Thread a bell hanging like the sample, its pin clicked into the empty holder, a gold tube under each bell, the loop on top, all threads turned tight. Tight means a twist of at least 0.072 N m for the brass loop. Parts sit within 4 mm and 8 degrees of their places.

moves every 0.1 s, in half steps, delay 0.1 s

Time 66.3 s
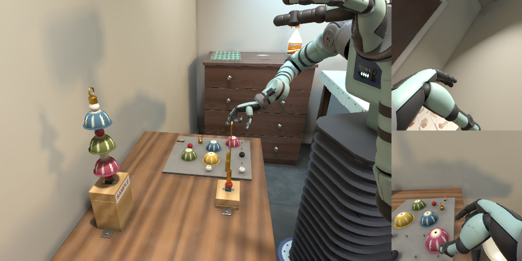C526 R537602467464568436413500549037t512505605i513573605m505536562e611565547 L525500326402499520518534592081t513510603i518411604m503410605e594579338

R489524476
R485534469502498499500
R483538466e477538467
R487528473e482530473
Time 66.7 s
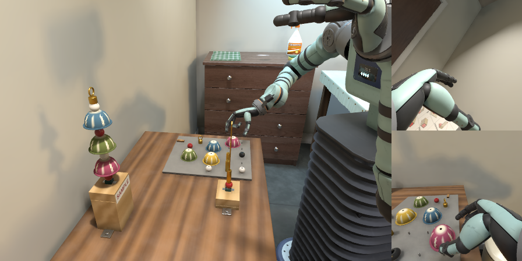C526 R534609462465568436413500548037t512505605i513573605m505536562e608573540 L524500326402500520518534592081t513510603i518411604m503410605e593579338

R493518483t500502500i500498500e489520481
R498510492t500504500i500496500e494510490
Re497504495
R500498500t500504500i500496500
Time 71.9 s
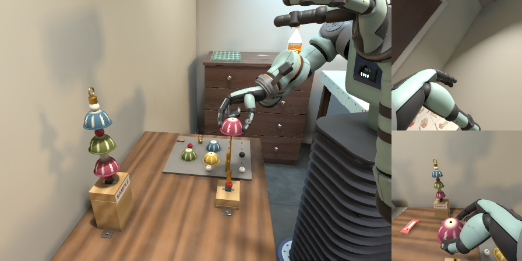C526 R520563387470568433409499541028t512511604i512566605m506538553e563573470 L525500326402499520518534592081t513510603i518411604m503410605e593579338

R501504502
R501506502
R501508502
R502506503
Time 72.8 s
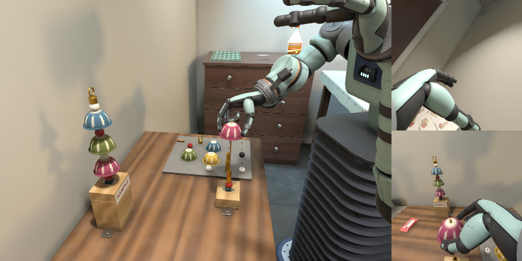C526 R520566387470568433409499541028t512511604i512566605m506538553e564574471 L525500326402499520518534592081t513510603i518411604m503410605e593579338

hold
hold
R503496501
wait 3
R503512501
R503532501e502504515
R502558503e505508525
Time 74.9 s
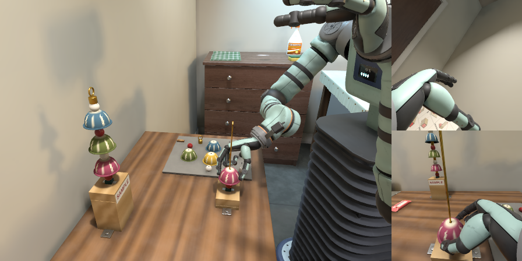C526 R521598387470568433409499541031t512509604i512568605m506538553e571582478 L525500326402499520518534592081t513510603i518411604m503410605e593579338

Rt500494500i500506500m500500501
R504494502t500495500i500506500m500499505
R503492505m500500505
R508484514m500500505
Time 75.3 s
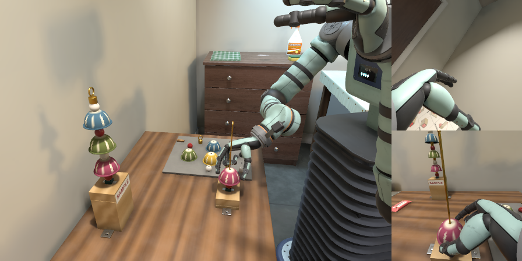C526 R521598388470568433409499541038t512504604i512573606m506537555e571582479 L524500326402499520518534592081t513510603i518411604m503410605e593579338

R514472529t501504500i501498500m500500506
R526460550t501510500i501492500
R535456570t500512500i500489500e516510556
R543474584t500511500i500489500e525510576
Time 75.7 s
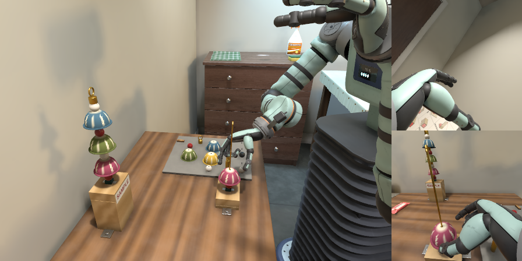C526 R525591396470568433409499541031t513509604i513570606m506537562e574585487 L524500326402499520518534592081t513510603i518411604m503410605e593579338

R545500592497500499500t500501500i500499500e537510589
R547512595t500505499i500495499m500500498e547506600
R547518591498500501500t500501500i500496500m499500500e549498599
R537536569t500503500
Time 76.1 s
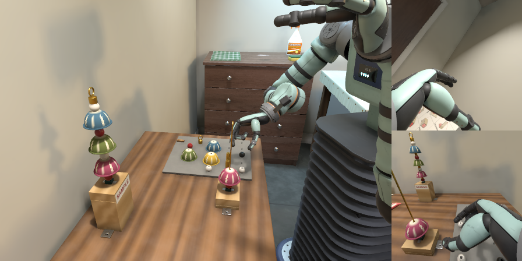C526 R534591416470567432409500541021t513516604i513562605m506537562e583586508 L525500326402499520518534592081t513510603i518411604m503410605e594579338

R523554540t500500501i500499500m500500501e545502550
R508554514499500498500t500506499i500495499m500500499e539514517
R501542497t500501500i500499500m500500501e522514499
R499522494t500504499i500495499m500500499e507508496
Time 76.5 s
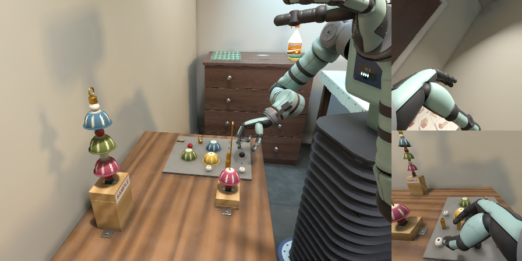C526 R537602423470567432409500540015t513519604i513558605m505537562e590588514 L525500326402500520518534592081t513510603i518411604m503410605e593579338

Rt500499500i500502500m500500501
hold
hold
R499510489
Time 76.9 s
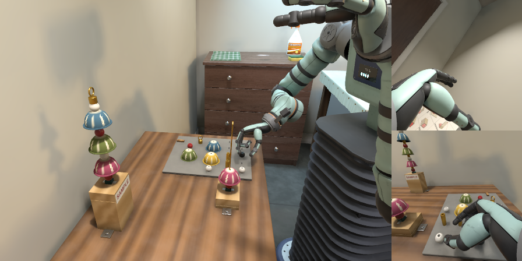C526 R537604422470567432409500540015t513520604i513559605m505537562e591588514 L524500326402499520518534592081t513510603i518411604m503410605e593579338

R492524477498500501500
R489530472
R489532472t500502500i500499500
R492528477t500504500i500496500
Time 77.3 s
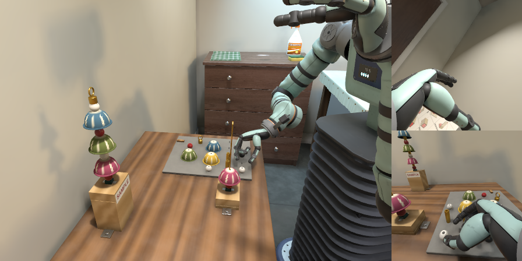C526 R535609417470566431409500540016t513519604i513559605m505537562e590590508 L524500326402500520518534592081t513510603i518411604m503410605e593579338

R496518484e489500485
R498508492501500502500t500504500i500496500
Rt500503500i500496500
Rt500503500i500496500
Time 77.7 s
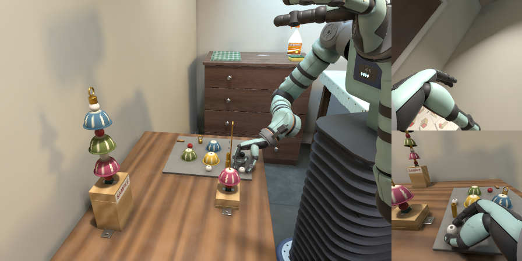C526 R534614414469566431409500540010t513523604i513555605m505537562e589590506 L525500326402499520518534592081t513510603i518411604m503410605e593579338

Rt500503500i500496500
Rt500499500i499500500
Rt500503499i500496499m500500499
Rt500504499m500500497
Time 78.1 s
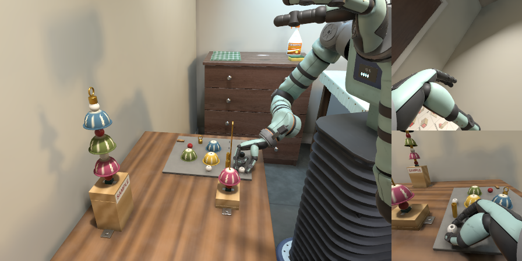C526 R534613414469566431409500540008t513524604i513554605m505537562e589590506 L525500326402499520518534592081t513510603i518411604m503410605e593579338

Rt500506499i501495499
Rm500500497
R500498500i501495499m500500497
hold
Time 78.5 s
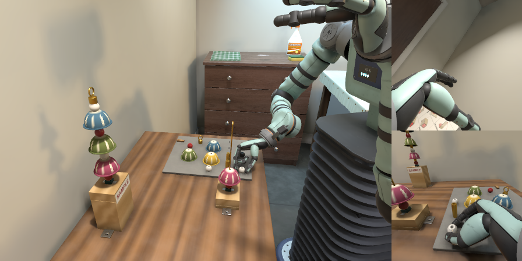C526 R534614414470566431409500540007t513525604i513553605m505537559e589590506 L525500326402499520518534592081t513510603i518411604m503410605e593579338

Rm500500497
hold
hold
R502480499
R502460499
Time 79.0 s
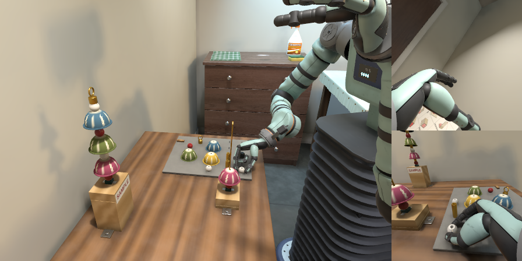C526 R533613414470566432409500540007t513525604i513553605m505537556e589590506 L525500326402499520518534592081t513510603i518411604m503410605e593579338

R499434494e484496488
R493412488e473494476
R490402478e468496460
R488400475e466496448
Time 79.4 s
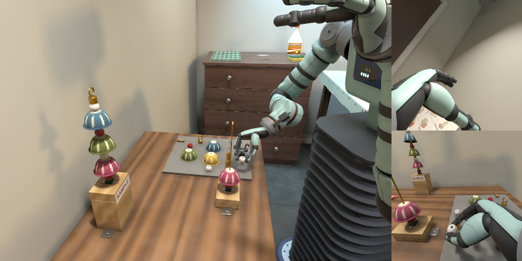C526 R532598412470566431409500540007t512525604i513553605m505537556e584589500 L525500326402499520518534592081t513510603i518411604m503410605e593579338

R487398473e465492439
R486398471e465488430
R488398470e464484424
R488400470e464480421
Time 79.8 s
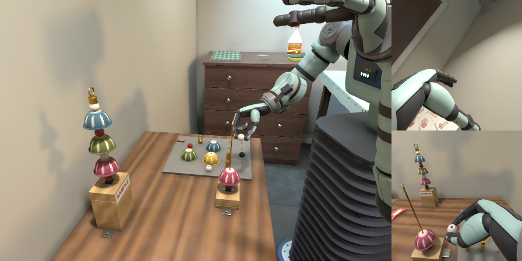C526 R529576406470566431408500540007t512525604i513553605m505537556e577587485 L524500326402499520518534592081t513510603i518411604m503410605e594579338

R483406466e462472418
R479416459e463464420
R476442449e466462436
R473470444e470462455
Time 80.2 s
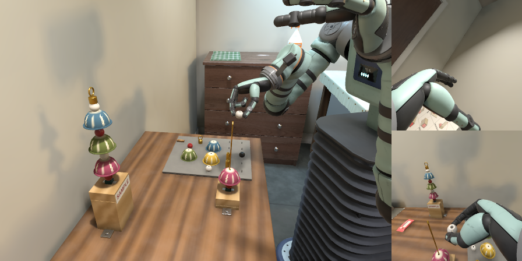C526 R525557397470566431408500540007t512525604i513553605m505537556e570580468 L524500326402499520518534592081t513510603i518411604m503410605e593579338

R475492452498500501500e476470474
R482502464e484480488
R493502483
R499498498
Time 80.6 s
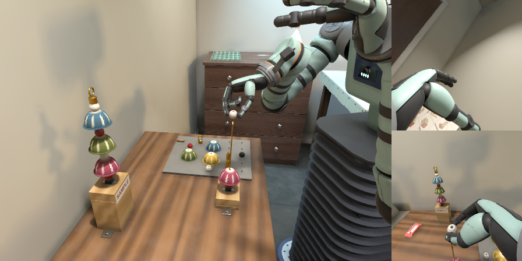C526 R520556387470566431408500540007t512525604i513553605m505537556e567575463 L524500326402499520518534592081t513510603i518411604m503410605e593579338

Rt502505499
hold
hold
hold
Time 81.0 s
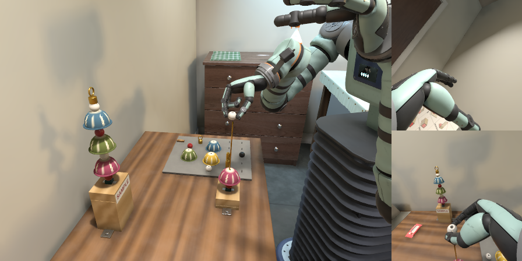C526 R520556387470566431408500540007t513525604i513553605m505537556e567575464 L525500326402499520518534592081t513510603i518411604m503410605e593579338

R504498502498500497500
R504498502499500489500
R504500502499500489500
R503504501
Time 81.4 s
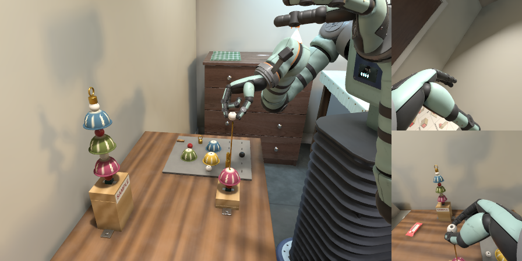C526 R520556387473567431408505540007t514525604i513553605m505537556e568576462 L525500326402499520518534592081t513510603i518411604m503410605e593579338

R501508502
R502508503
R502508503
R502508503
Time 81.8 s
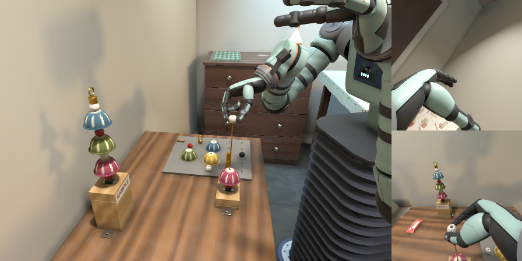C526 R520559387474567431409506540007t514525604i513553605m505537556e568577463 L524500326402499520518534592081t513510603i518411604m503410605e593579338

hold
R503500501
hold
hold
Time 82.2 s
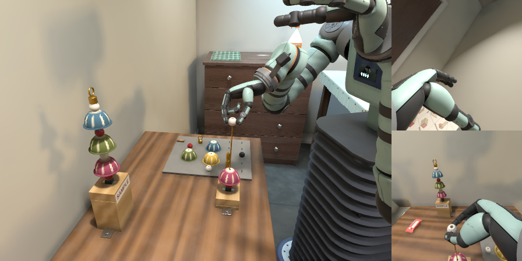C526 R520560387474567431409506540007t514525604i513553605m505537556e568577463 L525500326402499520518534592081t513510603i518411604m503410605e593579338

hold
hold
Rt499505499
R502496503
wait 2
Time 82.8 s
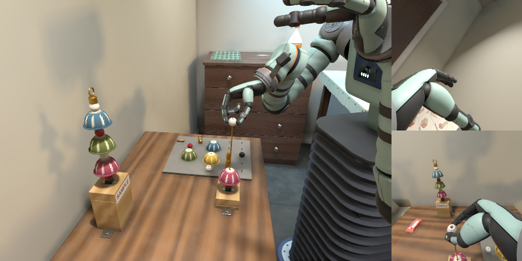C526 R520560387474567431409506540007t512525604i513553605m505537556e568577463 L525500326402499520518534592081t513510603i518411604m503410605e593579338

hold
R502512503
R500532504e501506522
R499558503e504512535
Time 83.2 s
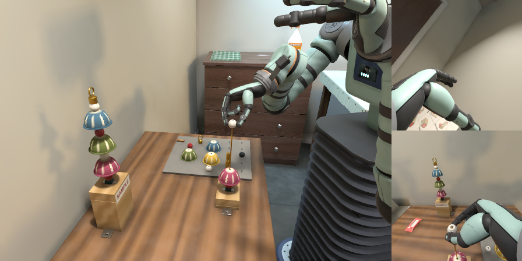C526 R520564387474567431409506540007t512525604i513553605m505537556e569578466 L525500326402499520518534592081t513510603i518411604m503410605e593579338

R499578503e508518539
R502588503e513520539
R502586503t502505499e513516534
R502568503e509512525
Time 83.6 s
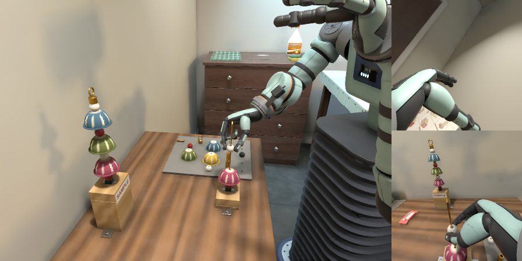C526 R520582387474567431409506540007t512525604i513553605m505537556e571582474 L524500326402499520518534592081t513510603i518411604m503410605e593579338

R502548503e506508515
R503530501e503504510
R503520501t500504499i500497499
Rt500501500i500499500
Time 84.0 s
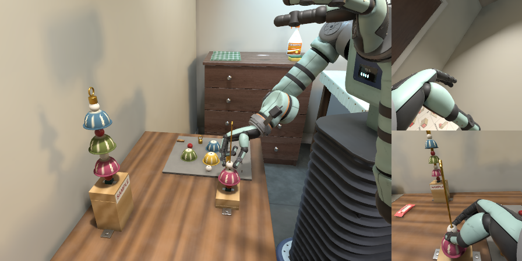C526 R520590387474567431409506540007t513525604i513553605m505537556e572583476 L525500326402499520518534592081t513510603i518411604m503410605e593579338

R502500503t500499500i500501500
R502496503t500498500i500501500
R502494503t500498500i500502500
R502494503t500497500i500503500
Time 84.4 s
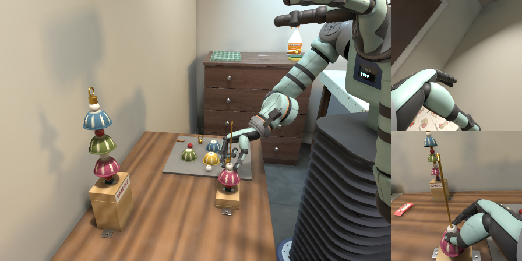C526 R520591387474567431409506540009t513523605i513554606m505537556e573584477 L525500326402499520518534592081t513510603i518411604m503410605e593579338

Rt500495500i500506500m500500501
R502496503t500495500m500499503
R503494505
R508484514m500500505
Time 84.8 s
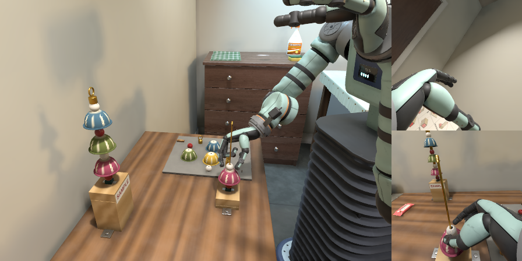C526 R520591388474567431409506540016t513519605i513560606m505536558e573584477 L525500326402499520518534592081t513510603i518411604m503410605e593579338

R513474527t500504500i500496500m500501504
R519470554500502500500t500505499i500496499e511508535
R525474576501506502500t500507499i500494499m500500499e519514554
R525490592500508504500t500501500i500499500m500500501e530518568
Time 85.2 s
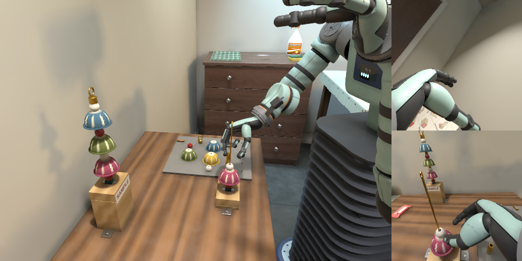C526 R524586398472567431409505542011t513523604i513556605m505537562e575586484 L525500326402499520518534592081t513510603i518411604m503410605e593579338

R524508599500508504500t500503499i500496499m500500499e539516581
R522516600502510503500t500499501i500500501m500500502e544510585
R522516600502510503500t500502500i500498500m500500501e547502586
R524518599501510502500t500503499i500497499m500500498e549496590
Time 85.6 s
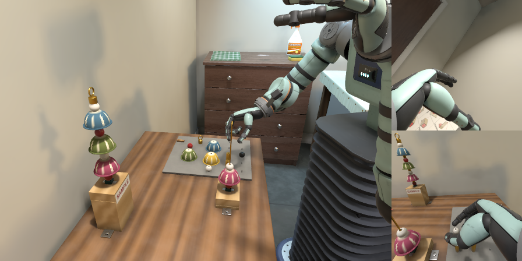C526 R528588420466566434412502548009t513524604i513555605m505536562e585589503 L525500326402499520518534592081t513510603i518411604m503410605e594579338

R521522594501508502500t500499500i500501500m500500501e549488587
R514538568502506503500m500500501e543488568
R504554539502506503500e530492540
R498552513
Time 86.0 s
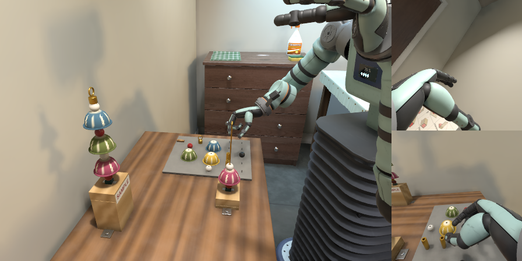C526 R530597435461566436415500552010t513523604i513555605m505536563e593587518 L525500326402499520518534592081t513510603i518411604m503410605e594579338

R496538498500502500500
R499520494
hold
hold
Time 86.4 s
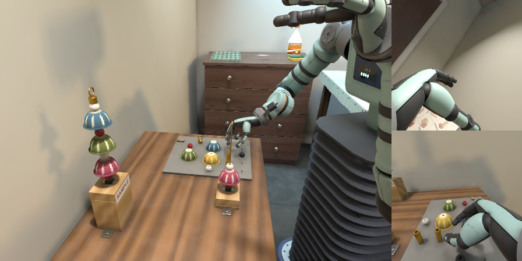C526 R529603435460566436415500553010t513523604i513556605m505536563e595587518 L524500326402500520518534592081t513510603i518411604m503410605e593579338

hold
R494508490
R488522479
R482530473
R482530473t500503500i500498500e482504476
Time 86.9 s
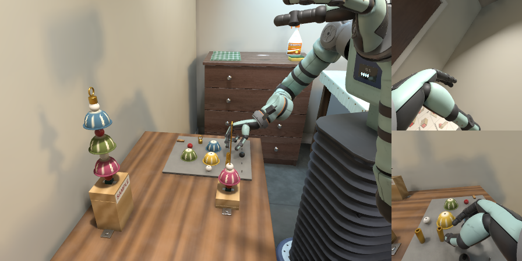C526 R527606432461566436415500553010t513523604i513556605m505536563e593589514 L524500326402500520518534592081t513510603i518411604m503410605e593579338

R487524477t500505500i500495500e483502482
R492518486
R499508494t500504500i500495500
R501500497t500504500i500495500
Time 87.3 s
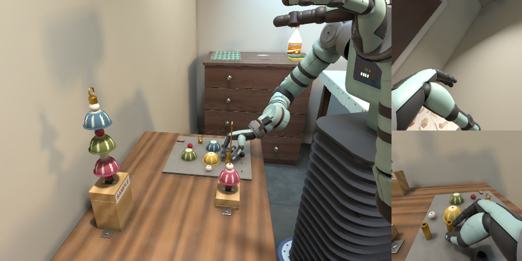C526 R524612427460566436415500553004t513527604i513551605m505536563e591589511 L524500326402500520518534592081t513510603i518411604m503410605e593579338

Ri500495500
Rt499500500i500498500
Rt500504499i501495498m500500499
Rt500507498i501493497m500500497
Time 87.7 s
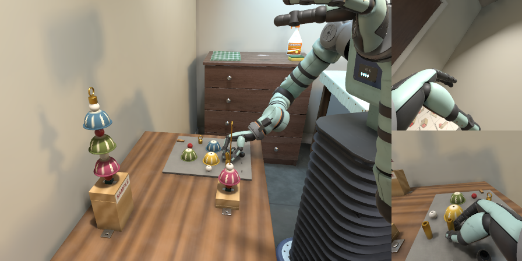C526 R524612427461566436415500553002t513528605i513549606m505536563e591589511 L525500326402499520518534592081t513510603i518411604m503410605e593579338

Rt501507498
Rt501509497i501493498m500500497
Ri501494498m500500497
Rt501508498
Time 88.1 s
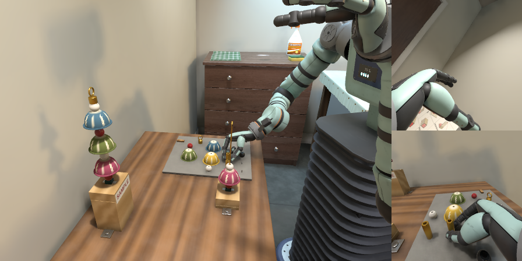C526 R524612427461566436415500553001t513529604i513548605m505537560e591589511 L524500326402500520518534592081t513510603i518411604m503410605e593579338

Rt501507498i501492498m500500497
hold
hold
Rm500500498
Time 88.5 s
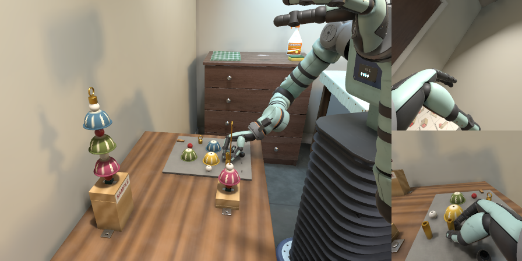C526 R524612427461566436415500553001t513529604i513548606m505537556e591589511 L524500326402499520518534592081t513510603i518411604m503410605e593579338

R502488499
R502470499
R501444493
R498418480500498500500e472494479
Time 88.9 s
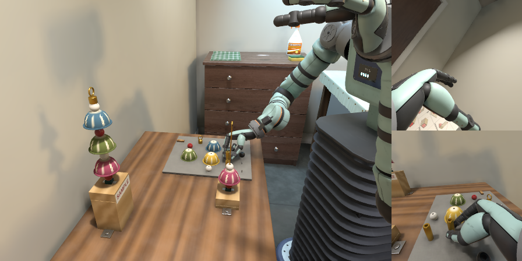C526 R524608427461566436415500553001t513529604i513548606m506537555e591590509 L524500326402499520518534592081t513510603i518411604m503410605e593579338

R496404465500494500500e459492464
R496400456501492502500e456496447
R496400452501494502500e454494436
R495400450500494500500e453490425
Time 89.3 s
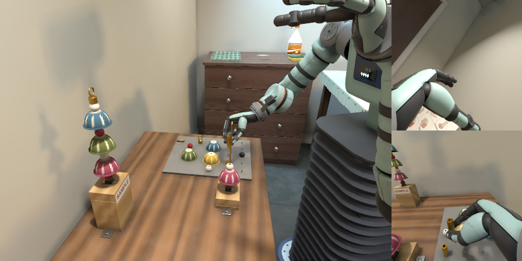C526 R523587419463566435413500549001t513529604i513548606m506537555e582588498 L524500326402500520518534592081t513510603i518411604m503410605e593579338

R495400450498492501500e454484423
R495400450498492501500e454478418
R495404447500494500500e456470415
R495410443501494502500e459462413
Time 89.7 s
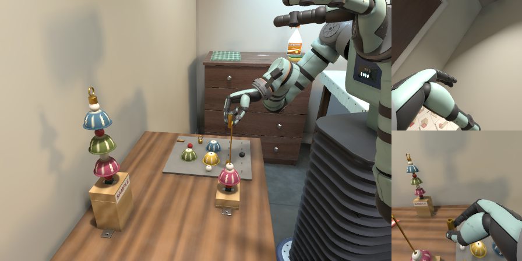C526 R522566408467566433410500544001t513529604i513548606m506537555e572584480 L524500326402499520518534592081t513510603i518411604m503410605e593579338

R494428437499494503500e465460423
R493458431498496501500e472462438
R493482435500496500500
R495496447
